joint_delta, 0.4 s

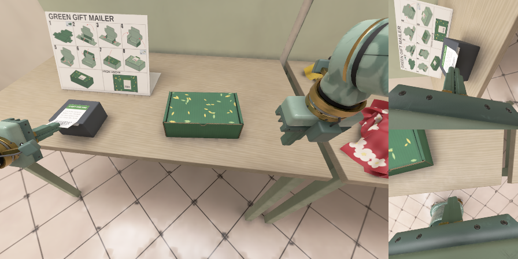R joints 121 55 -93 133 128 -107 112, 430 -204 935, 18 0 -98, 1 -100 0, 0. L joints 94 101 -107 129 2 -26 5, 506 426 869, 90 -9 -42, -42 5 -91, 1. Torso joints 199. Base. Camera 207 2 1227, 65 2 -76, 3 -100 0

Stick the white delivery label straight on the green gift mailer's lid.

R459466528426501496339517 L448519600521634499396499 B500500500
